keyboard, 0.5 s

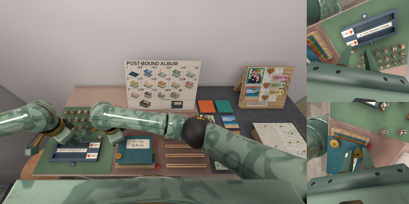R -155 556 197, 0 100 0, -50 0 87, 24. L -341 531 180, -1 100 -1, -84 0 54, 34. Base. Head 0 54. Camera 1472, 0 81 58, 100 0 0

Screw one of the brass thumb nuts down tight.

R> d1 f18 w2 x24
